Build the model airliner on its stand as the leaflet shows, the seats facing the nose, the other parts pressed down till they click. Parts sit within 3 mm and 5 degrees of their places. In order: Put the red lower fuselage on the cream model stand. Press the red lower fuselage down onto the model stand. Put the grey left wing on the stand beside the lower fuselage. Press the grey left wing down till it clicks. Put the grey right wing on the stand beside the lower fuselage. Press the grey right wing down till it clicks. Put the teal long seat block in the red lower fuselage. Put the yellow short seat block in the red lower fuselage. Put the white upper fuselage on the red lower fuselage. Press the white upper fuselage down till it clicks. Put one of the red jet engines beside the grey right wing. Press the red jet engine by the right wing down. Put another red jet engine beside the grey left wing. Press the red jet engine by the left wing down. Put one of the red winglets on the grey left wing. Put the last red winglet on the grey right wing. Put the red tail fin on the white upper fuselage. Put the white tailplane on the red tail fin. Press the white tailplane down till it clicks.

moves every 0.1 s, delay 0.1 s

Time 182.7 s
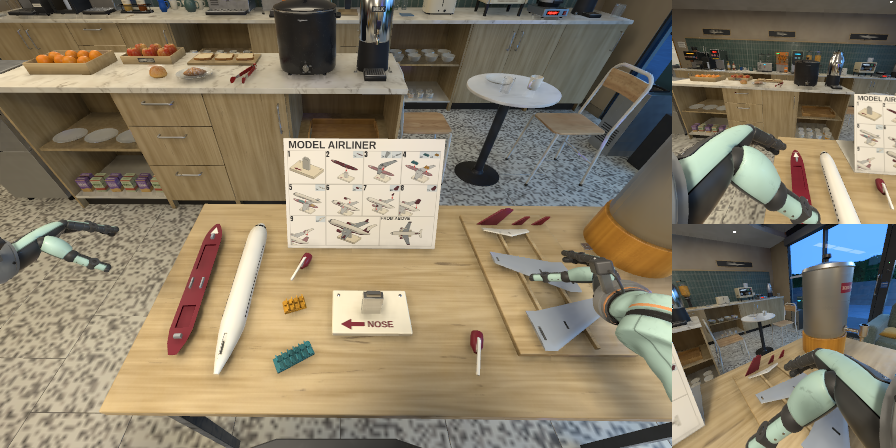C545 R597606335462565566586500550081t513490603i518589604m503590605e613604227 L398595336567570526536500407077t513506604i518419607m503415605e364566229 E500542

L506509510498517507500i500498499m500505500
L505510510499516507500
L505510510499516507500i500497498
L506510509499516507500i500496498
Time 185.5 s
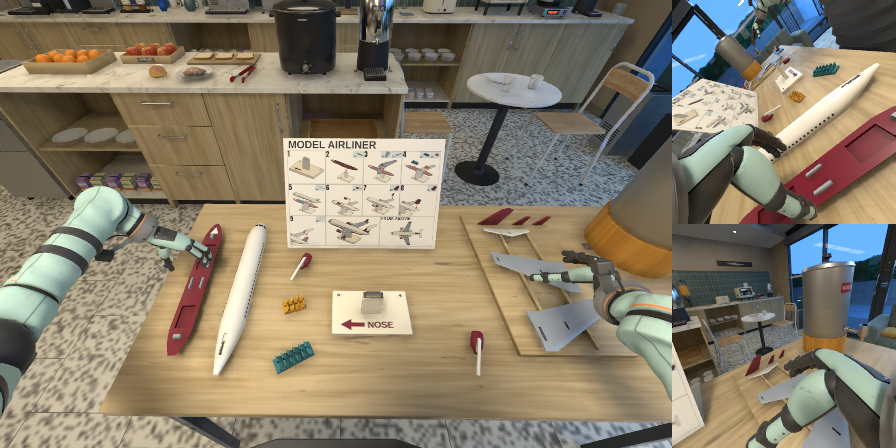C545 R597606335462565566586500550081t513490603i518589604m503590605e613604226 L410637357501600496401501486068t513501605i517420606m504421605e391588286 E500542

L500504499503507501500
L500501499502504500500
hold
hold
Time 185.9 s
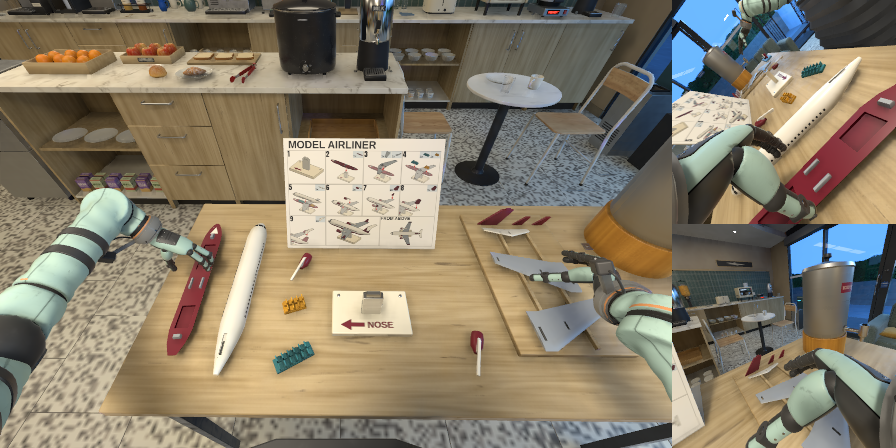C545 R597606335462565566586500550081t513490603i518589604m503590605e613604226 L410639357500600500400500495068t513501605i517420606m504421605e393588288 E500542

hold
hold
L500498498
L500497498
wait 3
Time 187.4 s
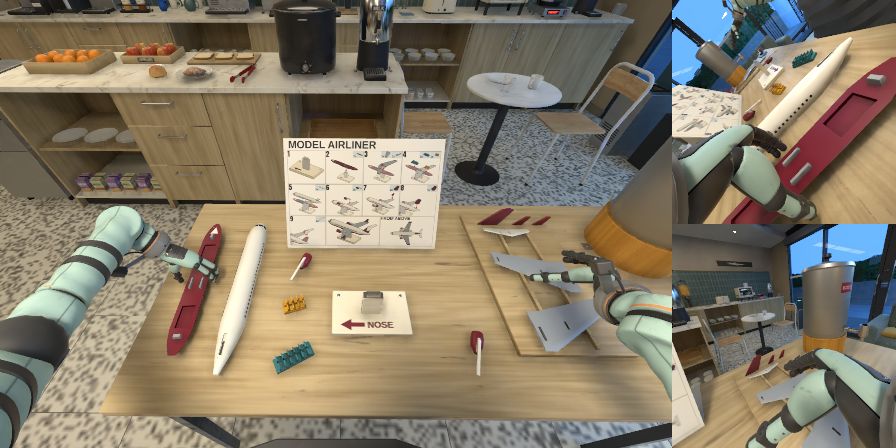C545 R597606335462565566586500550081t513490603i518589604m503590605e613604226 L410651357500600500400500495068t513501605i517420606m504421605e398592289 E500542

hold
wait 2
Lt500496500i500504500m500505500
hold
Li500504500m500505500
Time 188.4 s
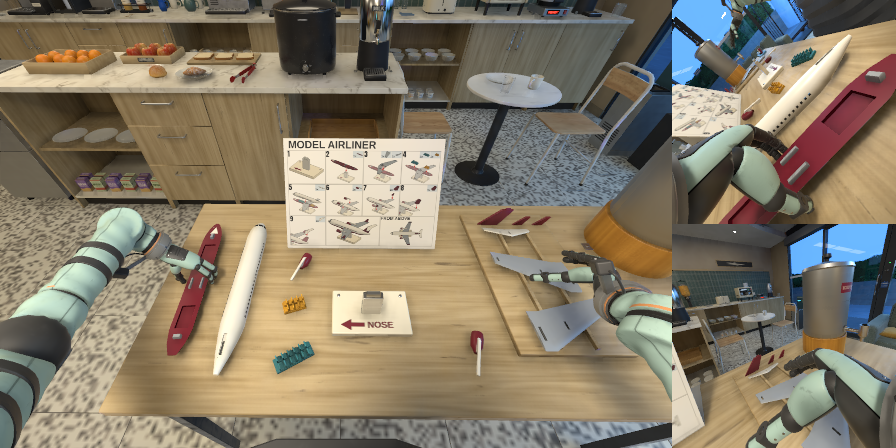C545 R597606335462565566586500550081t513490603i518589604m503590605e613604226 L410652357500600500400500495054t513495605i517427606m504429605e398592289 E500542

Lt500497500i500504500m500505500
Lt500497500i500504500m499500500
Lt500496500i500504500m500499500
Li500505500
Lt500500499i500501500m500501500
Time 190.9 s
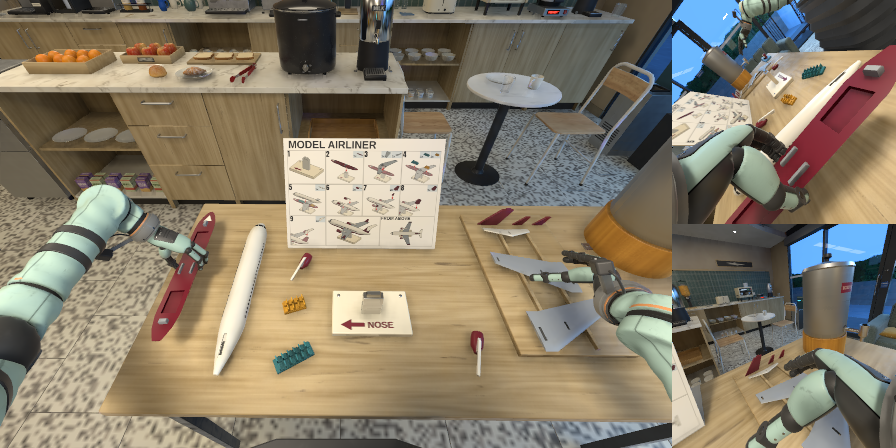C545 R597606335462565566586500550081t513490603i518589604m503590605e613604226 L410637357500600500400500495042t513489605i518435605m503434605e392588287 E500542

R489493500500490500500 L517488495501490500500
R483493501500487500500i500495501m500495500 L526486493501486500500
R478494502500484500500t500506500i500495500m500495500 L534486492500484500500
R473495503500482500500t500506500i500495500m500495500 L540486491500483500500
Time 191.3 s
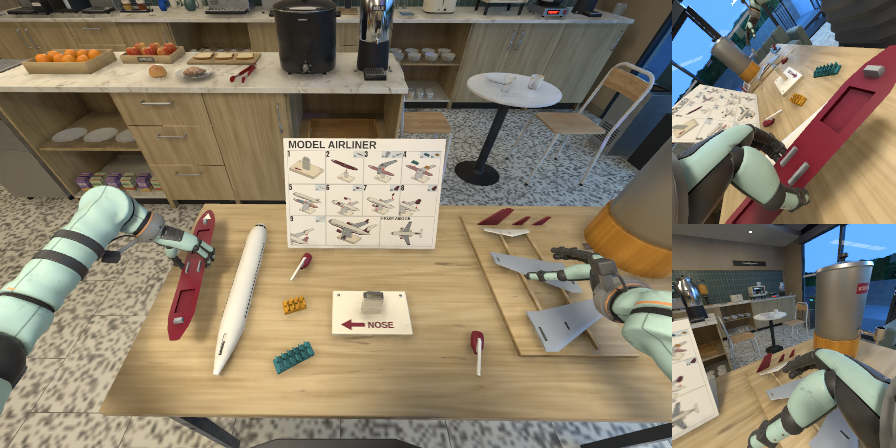C545 R592604335454565560579500561077t513494604i518584605m503585605e616600227 L417633355499600501402499482042t513489605i518435605m503434605e389590281 E500542

R470497504500482500500t500505500i500496500m500495500 L545487490501482499500
R469498504500482500500t500505500i500496500m500495500 L547488490501482499500e503511492
R468498503500482500500t500506500i500496500m500495500 L547488489501482499500e507511497
R468498503500482500500t500506500i500496500m500495500 L547488489501482500500e509509502
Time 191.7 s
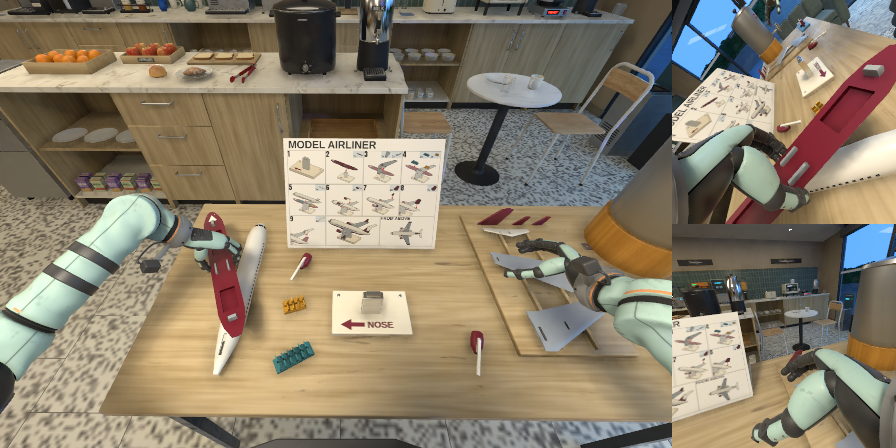C545 R577604337438566544558500582063t513502604i518577605m504578605e621594234 L438628351498600501412499452042t513489605i518435605m503434605e388595276 E500542

R468499503500482500500t500505500i500496500m500495500 L547489489501482500500e513508506
R468500503500482500500t500505500i500496500m500495500 L547489490501482500500e518509510
R467501503500482500500t500505500i500496500m500495500 L547490490500482500500e523510513
R467502503499482500500t500505500i500495500m500495500 L547491489500482500500e528511516
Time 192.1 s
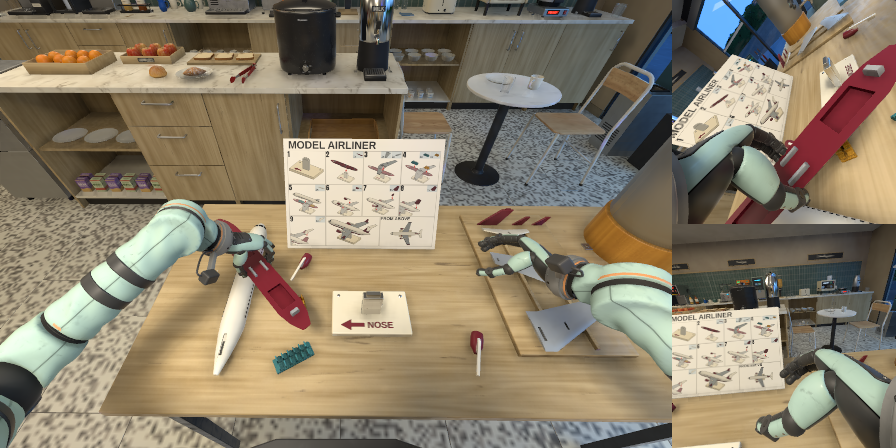C545 R564604338430566528537499593053t513507604i518573605m504573605e622592241 L457625348497600502426499432042t513489605i518435605m503434605e393598279 E500542

R467502503500481500500t500504500i500495500m500495500 L546491490501482500500
R467502503500482500500t500504500i500495500m500495500 L546492490501482500500
R467503502500482500500t500504500i500495500m500495500 L547493489500483500500
R467504502500482500500t500504500i500495500m500495500 L547494489500483500500
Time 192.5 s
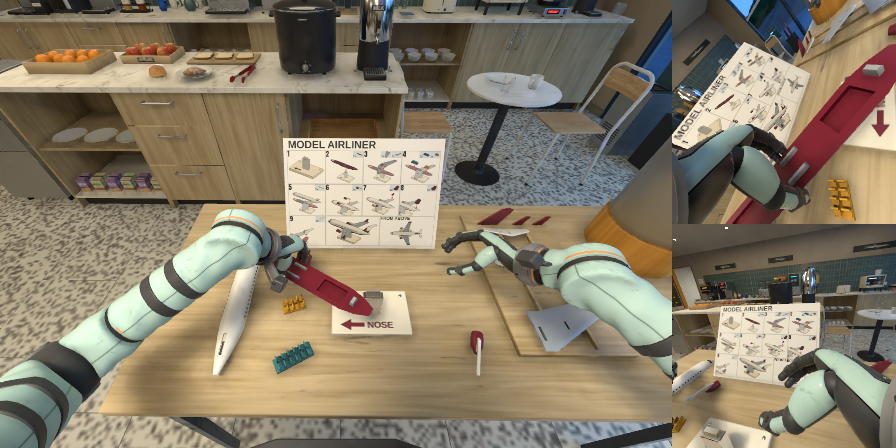C545 R549606339426566507510500599042t513512604i518567605m504567605e622590252 L477622343496600501448499415042t513489605i518435605m503434605e408602286 E500542

R467506502500482500500t500504500i500495500m500495500 L547495489500482500500
R468507501500482500500t500504500i500495500m500495500 L545497489501482500500
R470508500500482500500t500504500i500495500m500495500 L542500490501482500500e547499508
R475509499501483499500t500504500i500494500m500495500 L535503491500484501500e536490512
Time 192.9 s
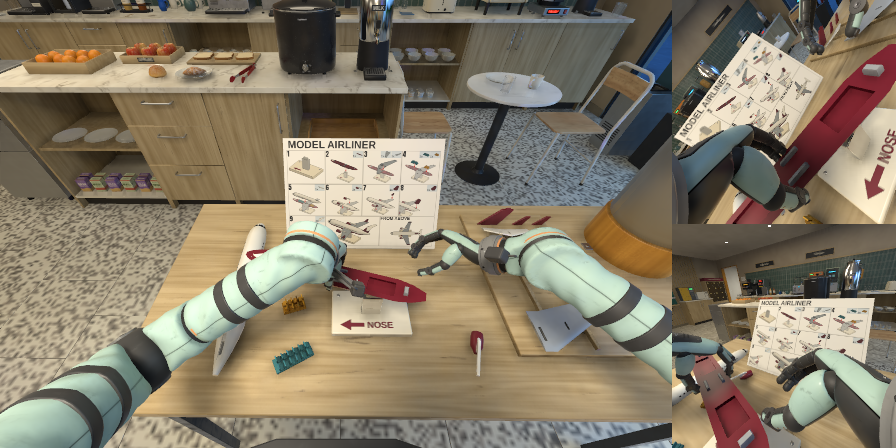C545 R533610339427566484479500598030t513517604i518560605m504560605e615592267 L501621339495600500476499403042t513489605i518435605m503434605e435605292 E500542

R480509498501486499500t500504500i500494500m500495500 L526506493500486501500e529492507
R486508498500489500500t500504500i500494500m500495500 L516508495500489500500e522498500
R491506498500492500500t500504500i500494500m500495500 L509508496500492499500
Rt500504500i500494500m500495500 L503504497
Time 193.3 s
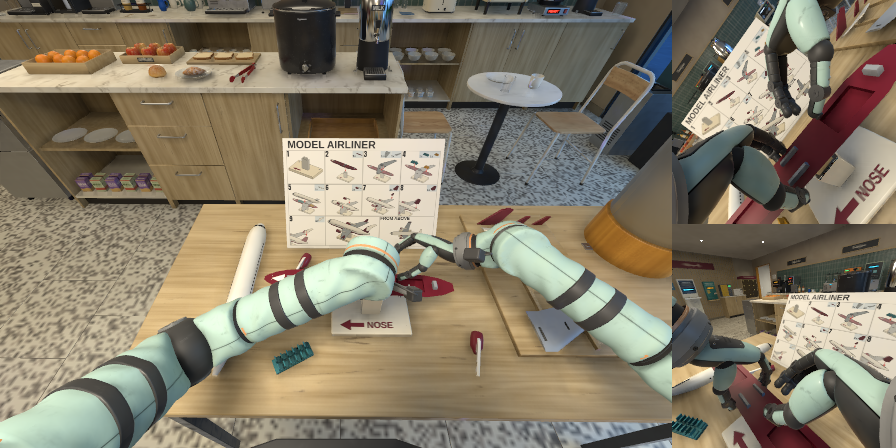C545 R527614338431567471461500592020t513521604i518554606m504554605e611594272 L511624337494600499495498400042t513489605i518435605m503434605e444603294 E500542

R498499499t500504500i500494500m500495500 L499499499501499500500
Rt500505500i500494500m500495500
Rt500505500i500494500m500495500 L499498499
Rt500505500i500494500m500495500
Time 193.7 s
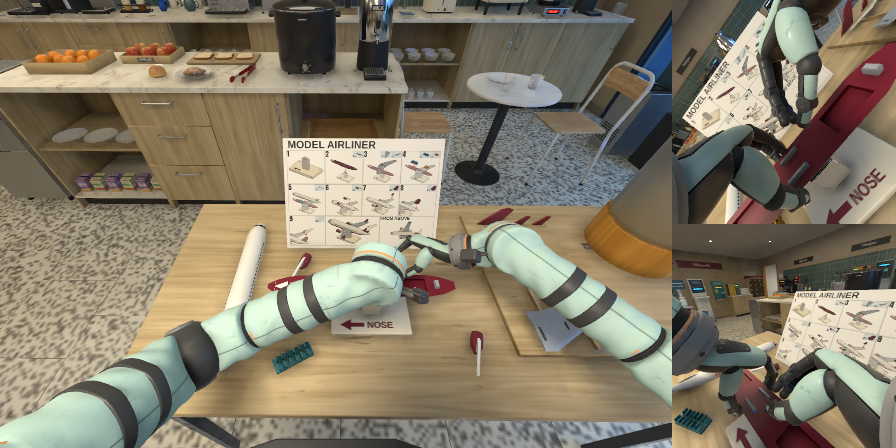C545 R526615338432567469458500591009t513526605i518547606m504548605e610595273 L512626336494600499499499400042t513489605i518435605m503434605e445604293 E500542

Rt500505500m500495500
Rt500505500
R498499498t499505500 L498498499
Rt500506500
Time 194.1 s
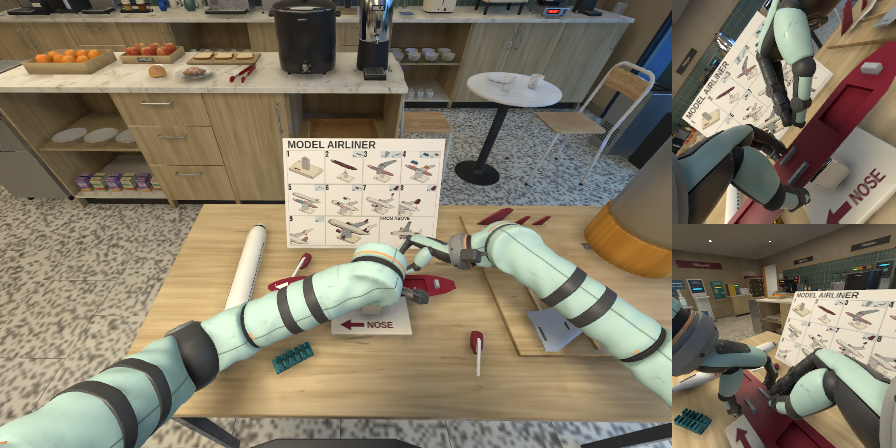C545 R526615338432567469458500591000t513531605i518542605m504543606e610595273 L512626336494600499498499400042t513489605i518435605m503434605e445604293 E500542

Rt501511496i499492497m500496498
R499498499t503526487i498482492m500491495
Rt502516493i499488495m500495497
Rt502508497i499493497m501498499
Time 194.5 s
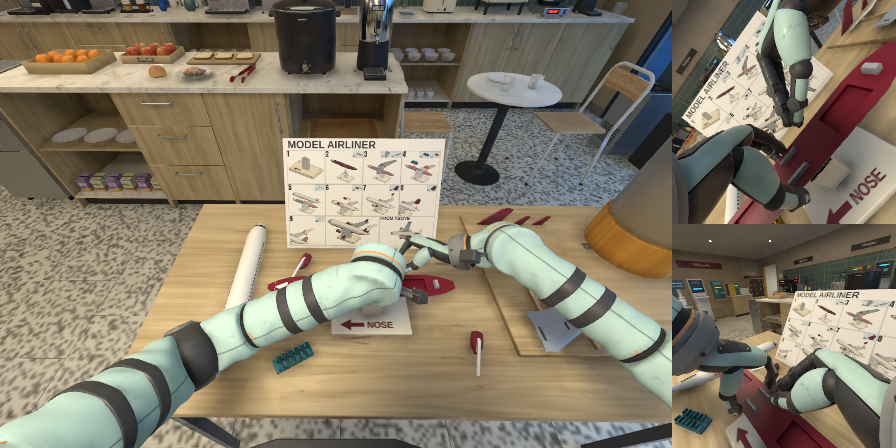C545 R526615338432567469458500591000t511538603i518541605m502539604e610595273 L512626336494600499498499400042t513489605i518435605m503434605e445604293 E500542

Rt501498500i500501500m501502501
hold
Rt501502499i500499499
R499499499 L500499499499500501500
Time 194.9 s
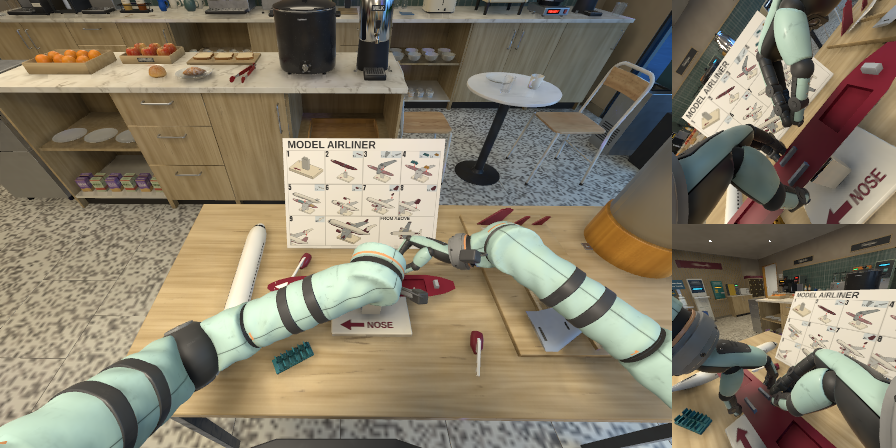C545 R526615338432567469458500591000t512535604i518542605m503541605e610595273 L512626336494600499498499400042t513489605i518435605m503434605e445604293 E500542

R498500498m500499500 L501501500498500502500
R497502498 L501501500
R497502498 L500501499
R497501498
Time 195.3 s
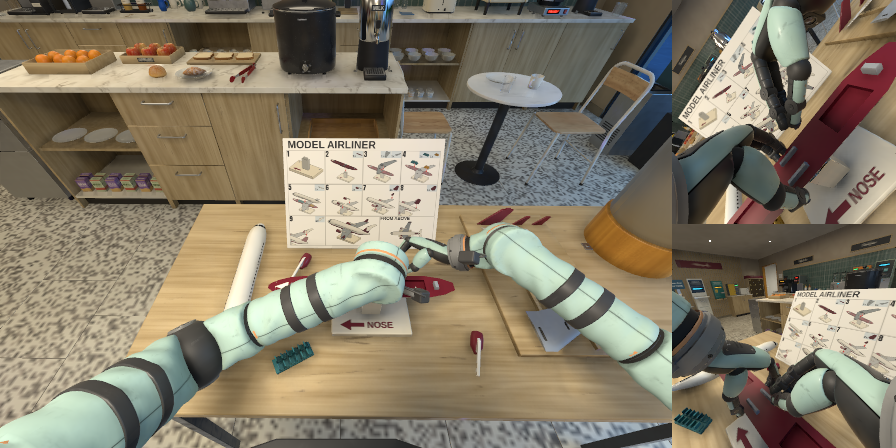C545 R525616338432567469458500591000t512536604i519542605m503541605e609595273 L512627337492600497499497400042t513489605i518435605m503434605e446604293 E500542

R497501498 L499500499t500483497m501507498
R497502498 L499500499
R498502498 L499500499
R498502498 L499501499
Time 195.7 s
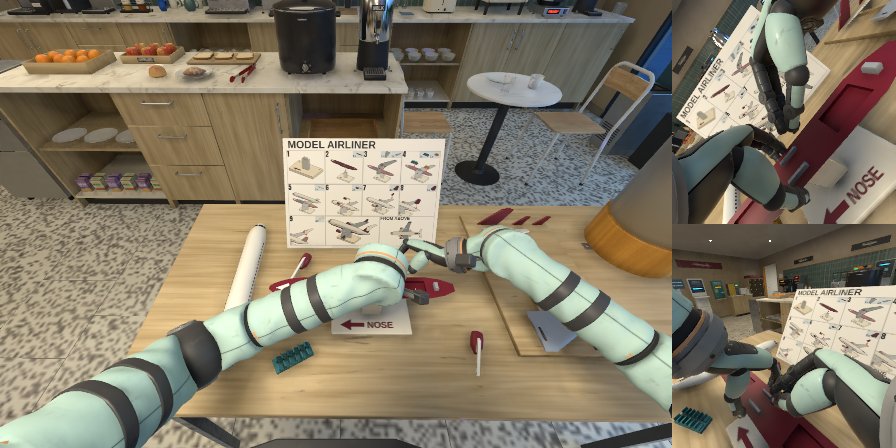C545 R524617338432567469458500591000t512536604i519542605m503541605e609596272 L512628337492600497498497400042t513489605i518435605m504434605e446604293 E500542

R497502498500499500500 L499501499
L499500498
hold
hold
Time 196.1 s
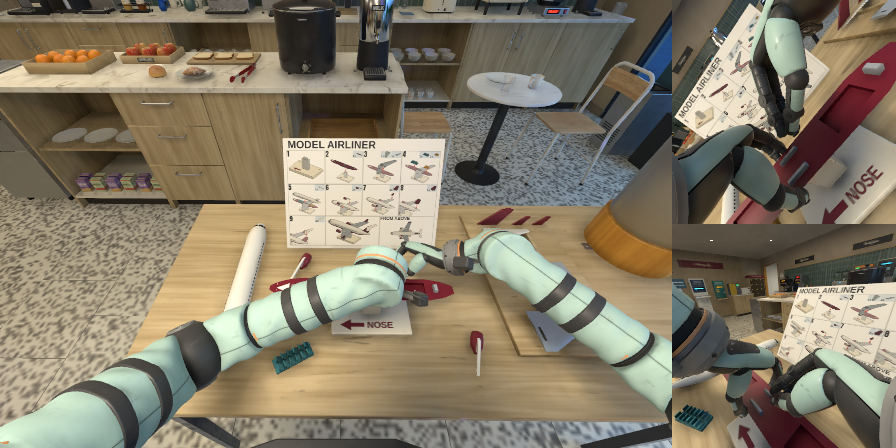C545 R524619338432567468458500591000t512536604i519542605m503541605e608597272 L512629337492600497498497400042t513489604i518435605m504434605e446604293 E500542

hold
hold
R499499499
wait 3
R491505495
R485512492
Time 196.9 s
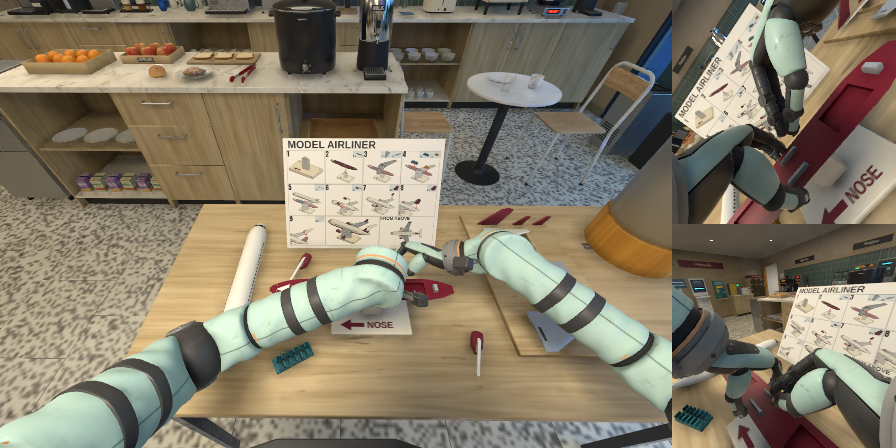C545 R524619338432567468458500591000t512536604i519542605m503541605e608597272 L512630337492600497499497400042t513489604i518435605m504434605e446604293 E500542

R489514494
R496512497
R499509498 L500499498
R500508499 L500500498
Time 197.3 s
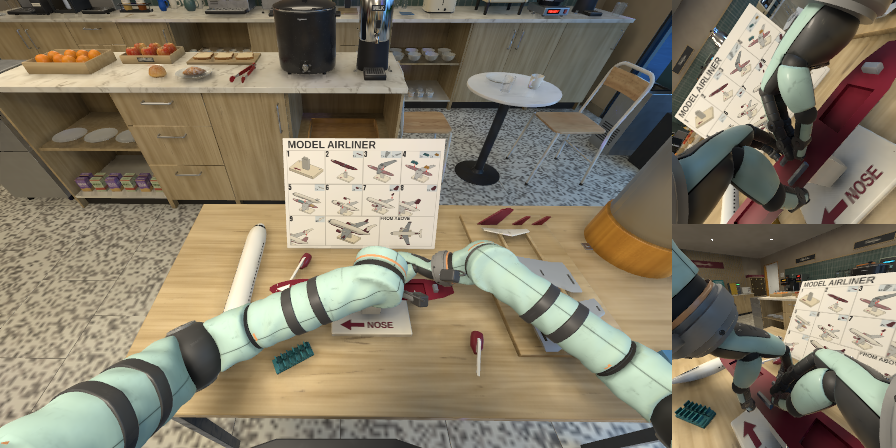C545 R520625336432567468458500591000t512536604i519542605m503541605e605601271 L512630337492600497499497400042t513489604i518435605m504434605e446604293 E500542

R500509499e495507497 L499499499
R500509498
R501509497
Ri500498500 L500497499
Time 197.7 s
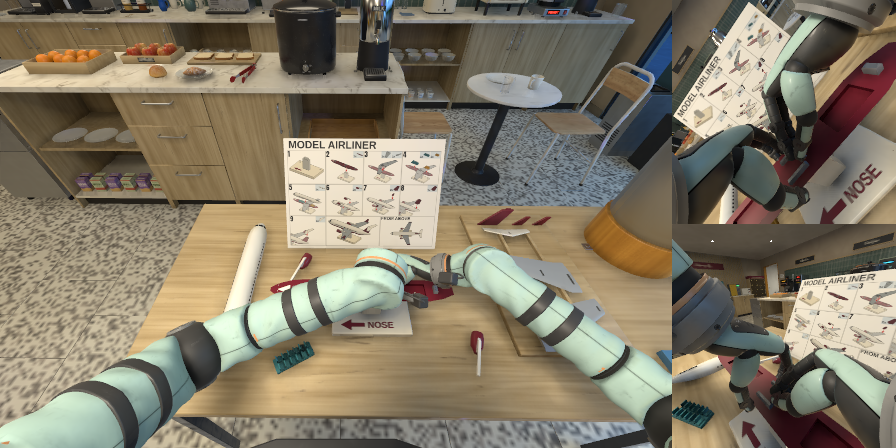C545 R520627336432566469458499591000t512535604i519542605m504539603e605602271 L513631337492600497498497400042t513488604i518434605m504434605e446604293 E500542

R501501497
R502493498
R507483501500500499500i499497499m500501501 L500495499
R511475503
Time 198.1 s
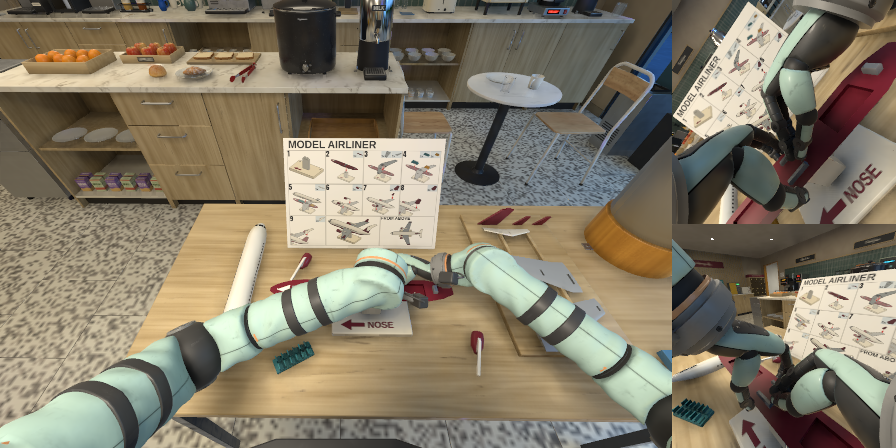C545 R520626336433567468458500591000t512536604i519542606m503540605e605601271 L512631336492600497498497400042t513488604i518434605m504434605e446604293 E500542

R512474504 L499494498
R510477504
R505486501 L500494499
Ri500498499
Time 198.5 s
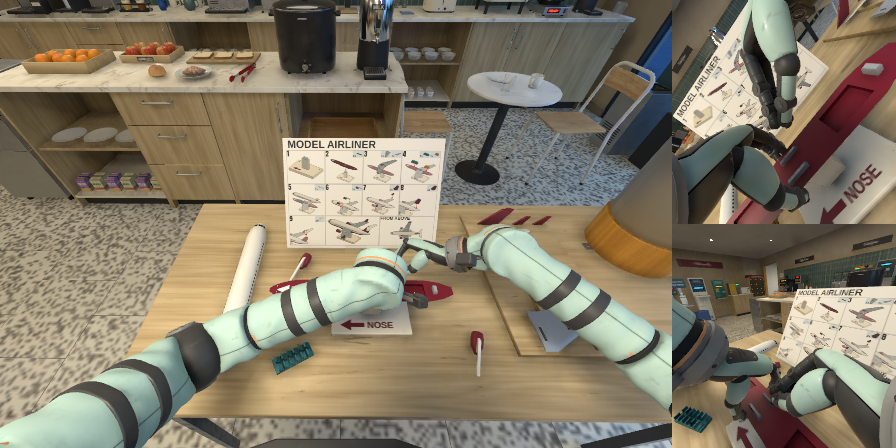C545 R525616338433567469458500591000t512536604i518542606m503541605e609595272 L512630336492600497499497400042t513489604i518434605m504434605e445604292 E500542

Lt502483497
Rt500502499
Lt501487499i499508499m500506499
Lt500496500i500503500m500502500
Lt500501500i500499500m500499500
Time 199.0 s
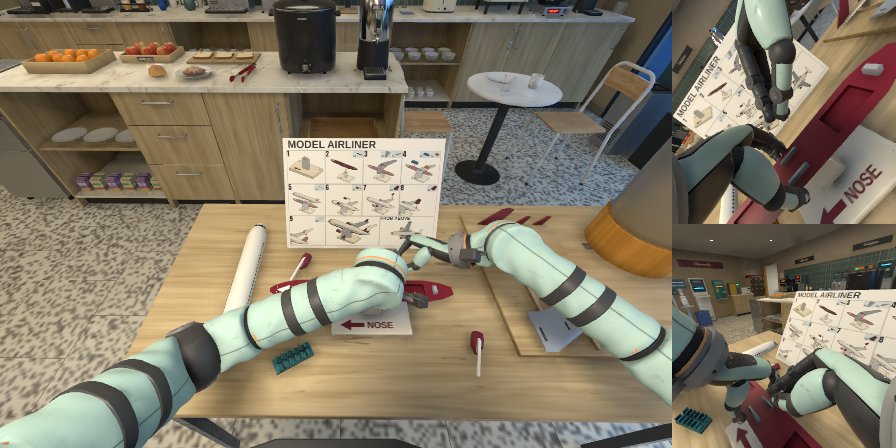C545 R526615338433567469458500591000t512536604i519542605m503541605e610594273 L512630336492600497498497400042t513489604i518434605m504434605e446604292 E500542

L499495498i500499500m500499500
Lt500501500i500498500m500498500
Lt500501500i500499500m500498500
Lt500505500i500495500m500495499
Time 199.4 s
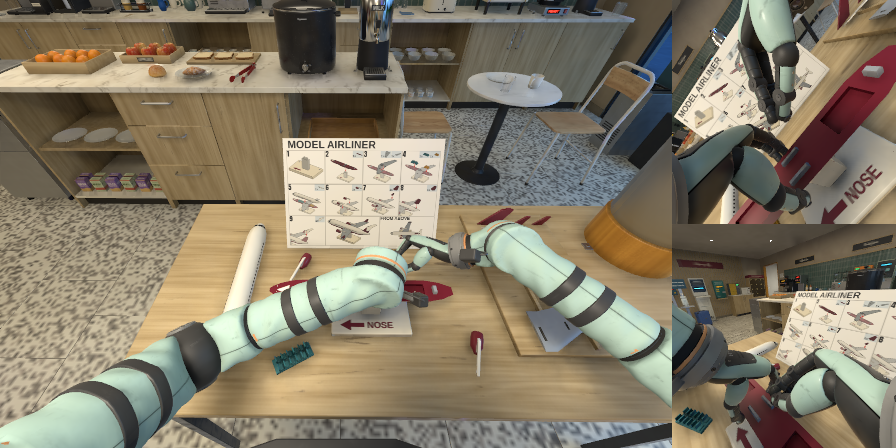C545 R525615338433567469458500591000t512535603i519542605m503541605e609595273 L512630336492600497498497400049t513492605i518431605m504430606e446604293 E500542

Lt500508500i500491500m500491499
Li500491500
Lt500504500i500496500m499496500
hold
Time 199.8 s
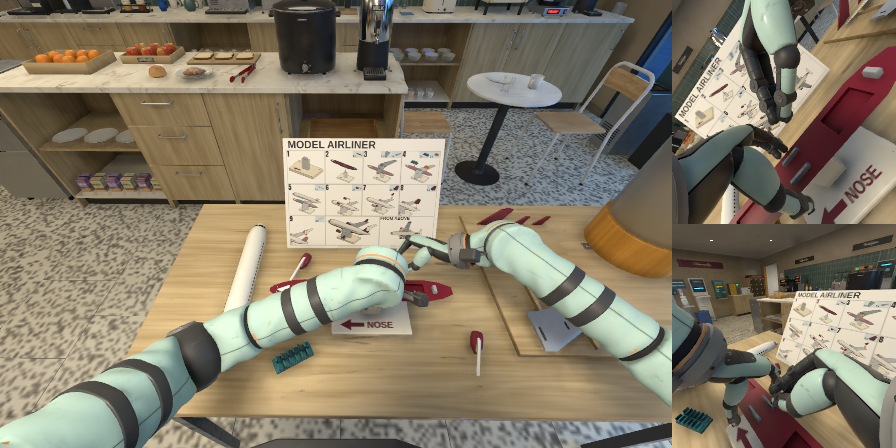C545 R525615338433567469458500591000t512535603i519542605m503541605e609595273 L512629337492600497498497400064t513499605i518422606m504422605e446604293 E500542

L499498499
L500495499m500501500
L500489499
L500483500e505495504
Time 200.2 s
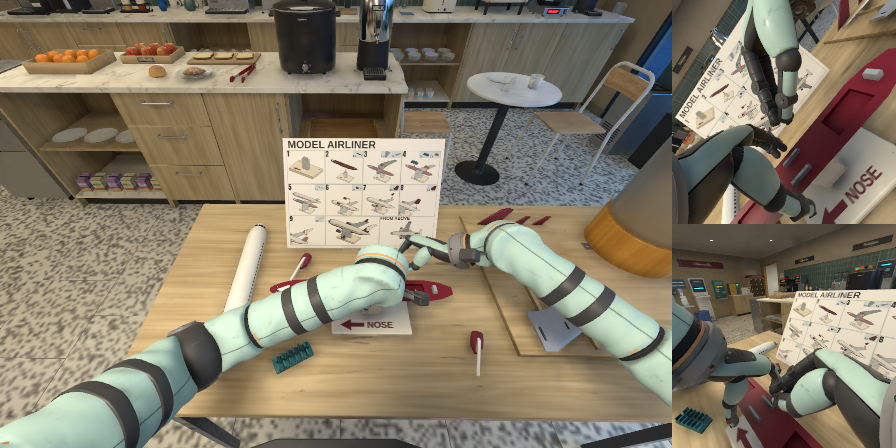C545 R525615338433567469458500591000t512535603i519542605m503541605e609595273 L512627337492600497498497400065t513500605i518422606m503422605e447604293 E500542

L500477500e504491508
L500474499e503487511
L500476499e502485512
L499480500e501486512
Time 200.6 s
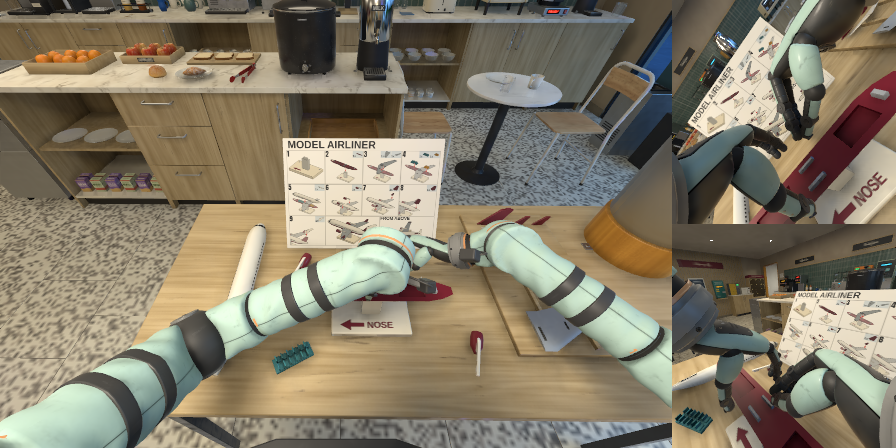C545 R525615338433567469458500591000t512535603i519542605m503541605e609595273 L513619337492600498498497400065t513500605i518422606m503422605e448601296 E500542

L499488499499500500500e500491508
L499495499
hold
hold
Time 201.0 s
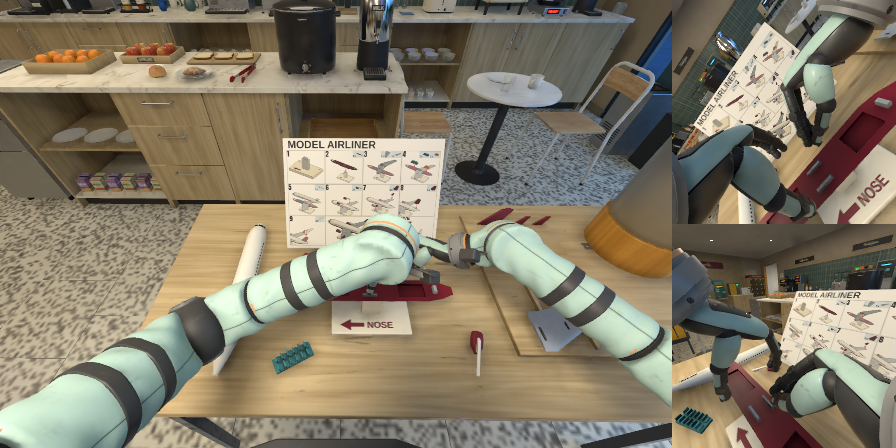C545 R525615338433567469458500591000t512535603i519542605m503541605e609595273 L513615337492600497498496400065t513500605i518422606m503422605e448597299 E500542

hold
B500495500
B500486500
Rt501503499 B500475500
R505499499 B500466500
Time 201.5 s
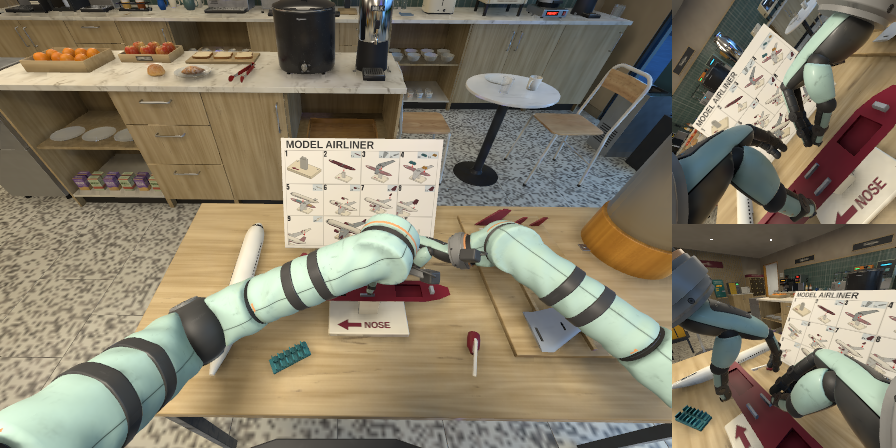C545 R526615338433568469458500591000t512535603i519542605m503541605e611595273 L514615337493600497498496400065t513500605i518422606m503422605e449597299 E500542

B501457500
B501450500
B500444501
B500439501
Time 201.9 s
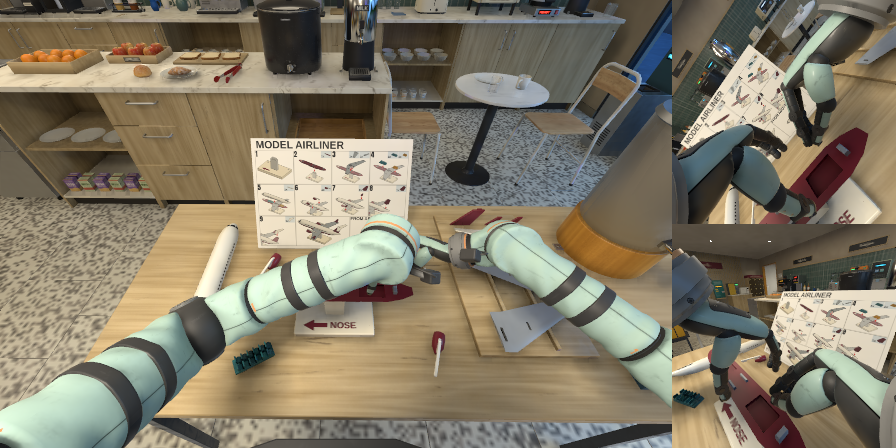C545 R526615338433567469458500591000t512536603i519542605m503541605e610595273 L513615337492600497498496400065t513500605i518422606m503422605e448597299 E500542

B501436500
B501435500
B501434500
B500436500
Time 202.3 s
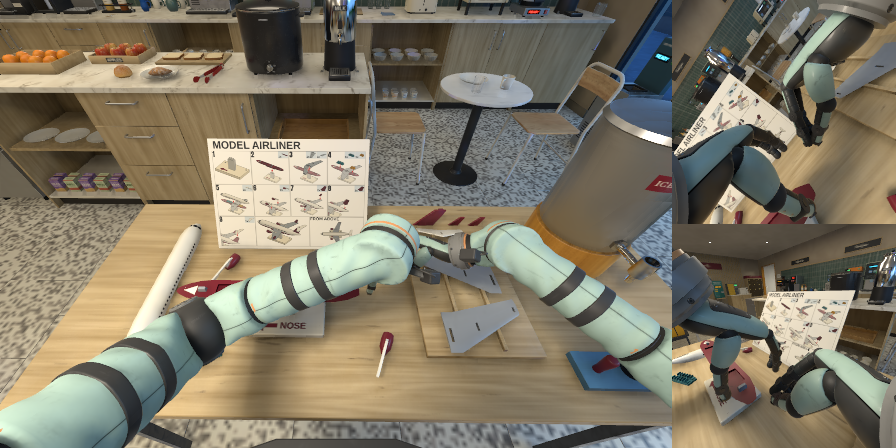C545 R526615338433567469458500591000t512536603i519542605m503541605e606595273 L513615337492600497498496400065t513500605i518422606m503422605e444597299 E500542

B500440500
B501445500
B501451500
B500459500
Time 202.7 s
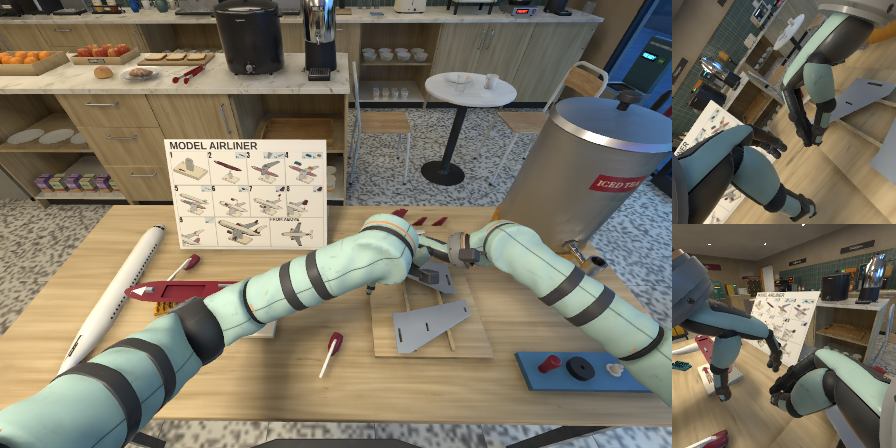C545 R525615338433567469458500591000t512536603i519542605m503541605e608595274 L512615337492600497498497400065t513500605i518422606m503422605e446597299 E500542

B500468500
B500478500
B500488500
hold
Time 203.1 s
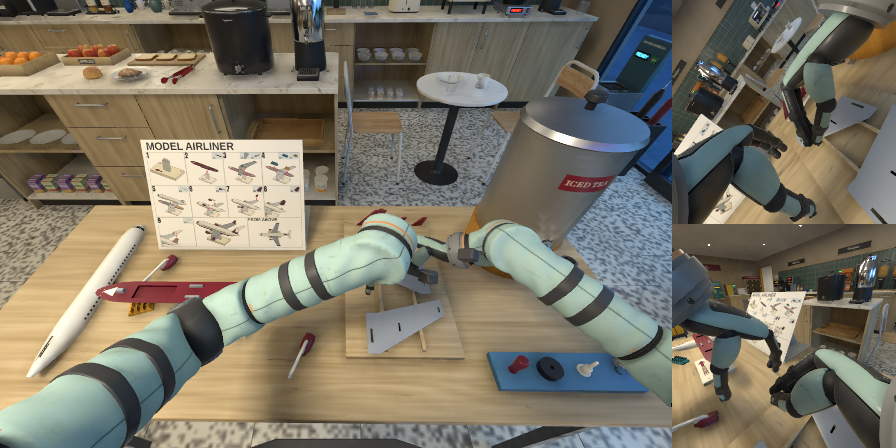C545 R524615338433567469458500591000t512536603i519542605m503541605e607595274 L512615337492600497498496400065t513500605i518422606m503422605e445597299 E500542

hold
hold
hold
hold
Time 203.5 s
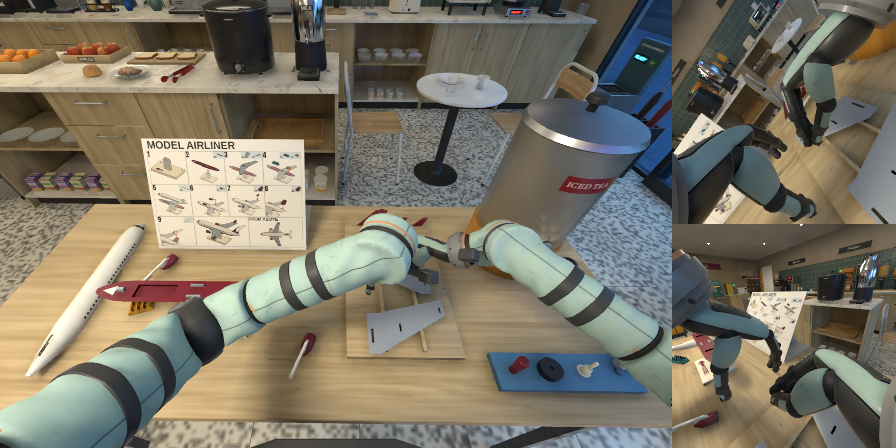C545 R526615338433567469458500591000t512536603i519542605m503541605e610595273 L513615337493600497498496400065t513500605i518422606m503422605e448597299 E500542

hold
hold
hold
R498490503 Lt500503500i500497500m500497500
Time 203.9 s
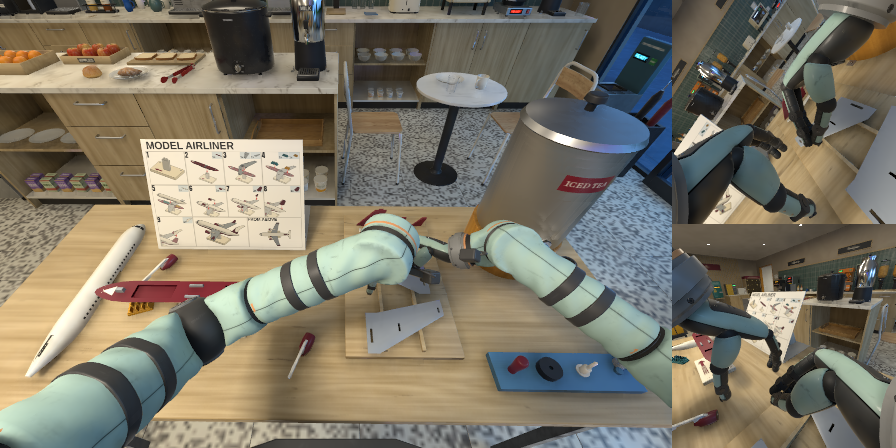C545 R525615338433567469458500591000t512536603i519542605m503541605e609595273 L513615337492600497498496400065t513500605i518422606m503422605e448597299 E500542

R499480508 Lt500508499i500492499m500491500
R501474515 Lt500510499i500491499m500489500
R501472521 L501498498i500493499
R500475524 L508498496500497499500e506495503
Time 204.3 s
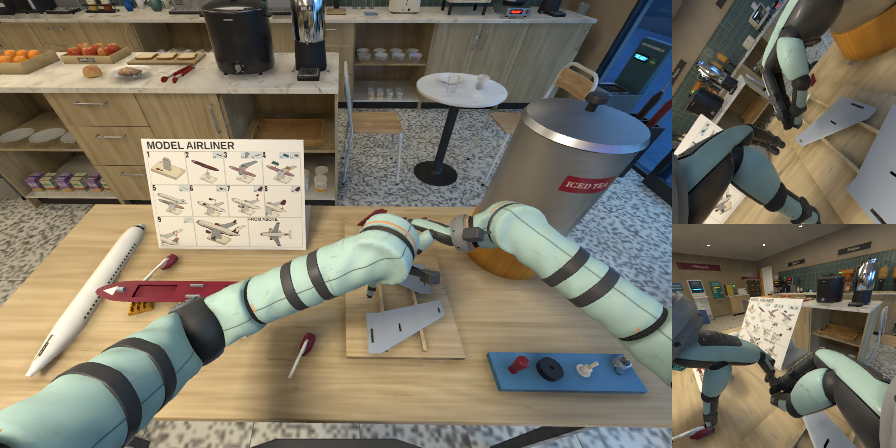C545 R526607344433567468458500591000t512536603i519542605m503541605e609591278 L513615337492600497498497400080t513508604i518413605m503413605e448597299 E500542

R500481522 L516500492501494498500m500499500e512489506
R500493516 L524508488501492498500e516484508
R500503509 L529518486501491498500e520482507
R500504503 L530526486502490497500e523485503
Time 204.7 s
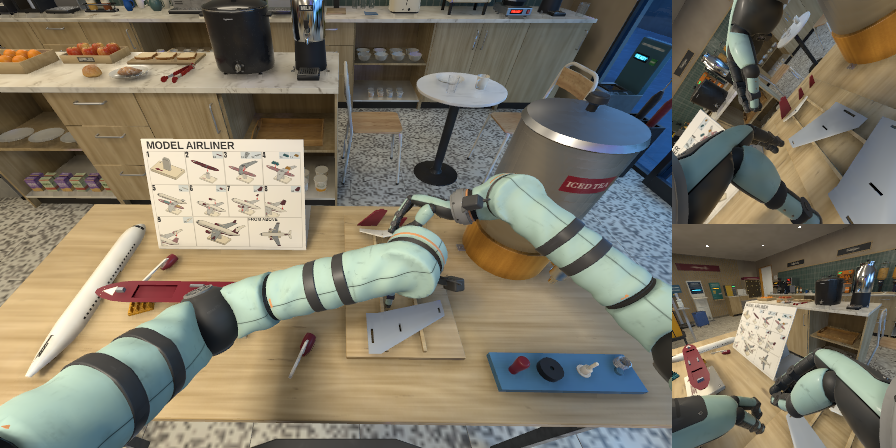C545 R526602353433567468457500590000t512536603i519542605m503541605e606586285 L522618333495600497508497400080t513510603i518411604m503411605e453593301 E500542

L528530487502490497500e525485501
L521529489501491497500e522485501
L513526493501492497500e517487501
L507521496501493497500e512490500
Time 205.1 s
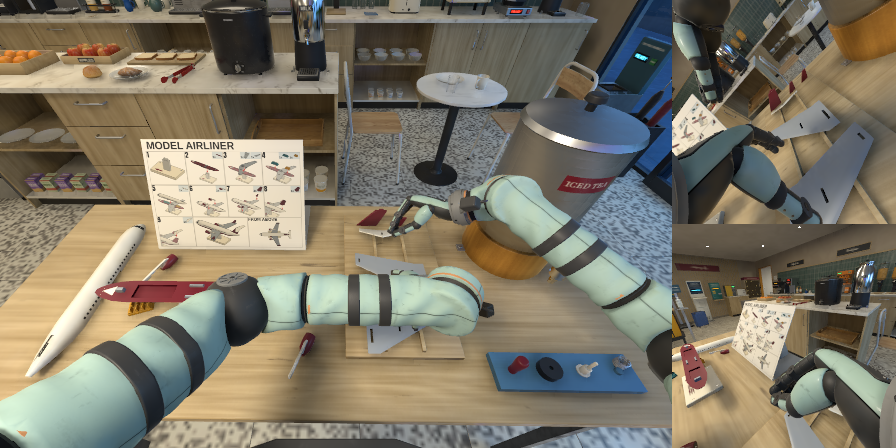C545 R526603353433567469458500591000t512536603i519542605m503541605e605587286 L534633329498600499524500403080t513510603i518411604m503411605e465585302 E500542

L503514497501495498500e508493500
L500506498e504495501
L499501498
hold
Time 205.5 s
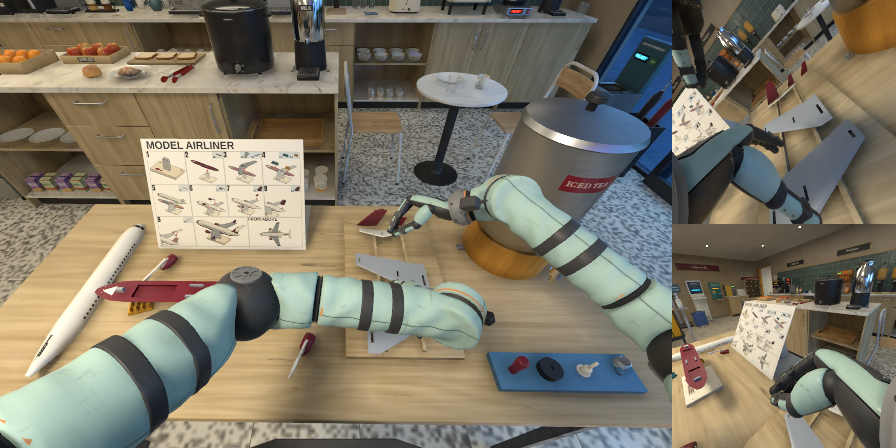C545 R526602353433567469458500591000t512536603i519542605m503541605e605587285 L535638328500600500529500404080t513510603i518411604m503411605e467583302 E500542

hold
L498508499e501498500
Rt500502499 L497518499e503497500
L498520499e503501498
L499517499e503505496
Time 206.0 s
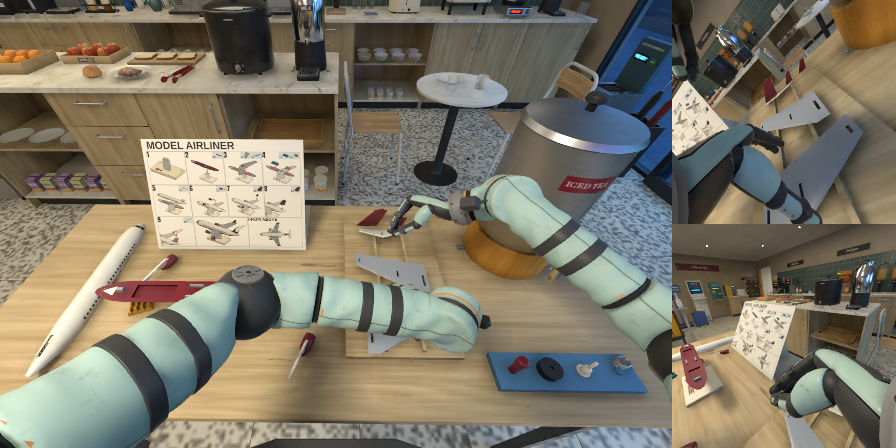C545 R526603353433567469458500591000t512536603i519542605m503541605e605587285 L534643328500600500529500404080t513510603i518411604m503411605e468583301 E500542

L499513499e503505495
L499510499
L499506499500500499500
L499503498
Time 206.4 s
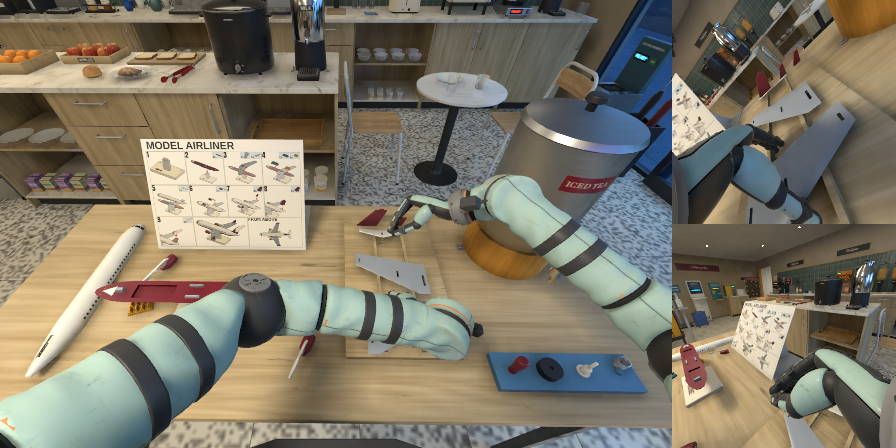C545 R526603353433567469458500591000t512535603i519542605m503541605e605587285 L534649328500600500529500404080t513510603i518411604m503411605e469584300 E500542

hold
L499499499
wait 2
Lt500494501i500505501m500503500
Lt500492501i500507501m500505500
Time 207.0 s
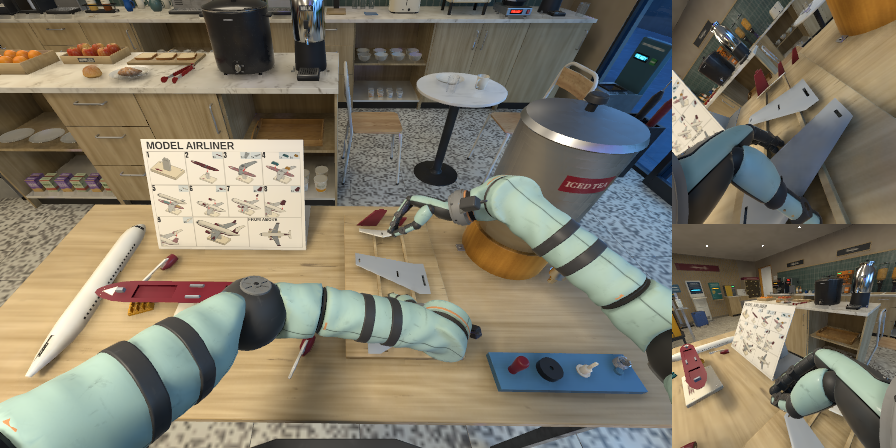C545 R526603353433567469458500591000t512535603i519542605m503541605e605587285 L534651328500600500529500404080t513509604i518413605m503412605e469585300 E500542

Rt501503500 Lt500492501i500506501m500505500
Lt499495500i500505500m500505500
Ri499497499 Lt499496500i500504500m500505500
Lt500496500i500504500m500505500
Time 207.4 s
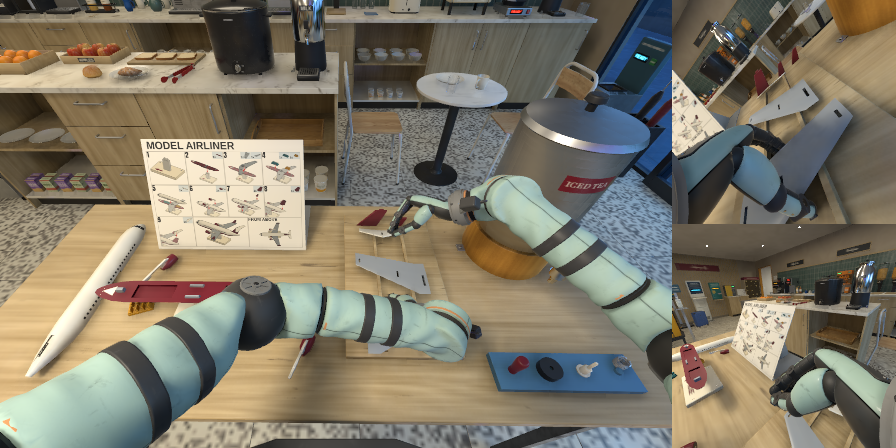C545 R526603353433567469458500591000t512536604i519542605m503541605e605587285 L534651328501600500529500404069t513501605i518420606m503417605e469585300 E500542

Ri499497499 Lt500496500i500504500m500505500
Lt500496500i500504500m500505500
Lt500501500i500499500m500505500
Lt500501500m500505500
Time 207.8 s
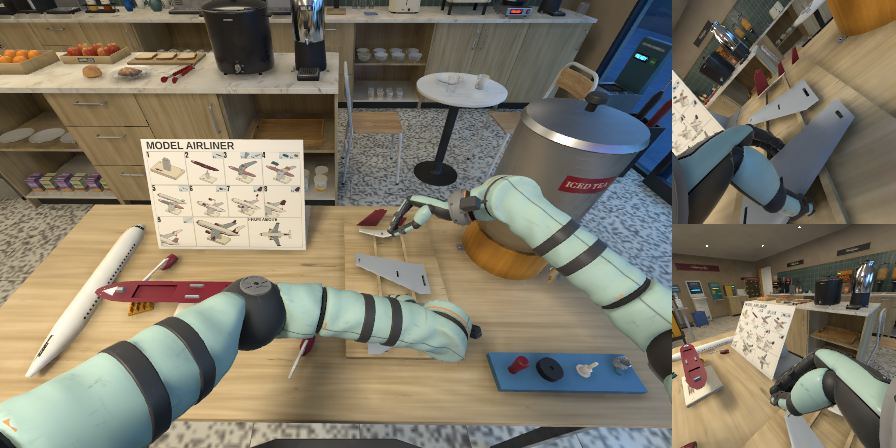C545 R526603353433567469458500591000t512536604i518542605m503541605e605587285 L534651328500600500529500404062t513498605i518423605m504423605e469585300 E500542

Rt500502499 Lt500496500i500502500m500501500
Lt500488500i500507500m500501500
Lt501482500i500511500m500503500
Ri500498499 Lm500505500
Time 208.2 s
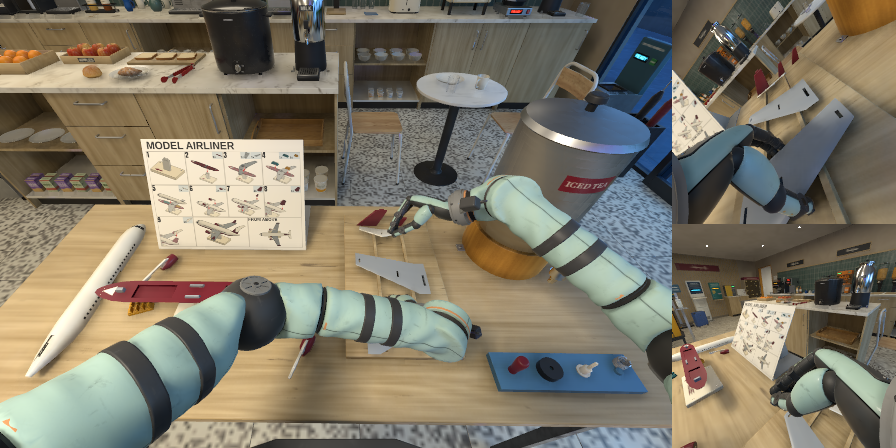C545 R526603353433567469458500591000t512535604i518542605m503541605e605587285 L534651328500600500529500404060t513496604i518424605m503424605e469585300 E500542

Lt501484499i499511500m500507499
L499497499
L499495499m500505500
L499492499
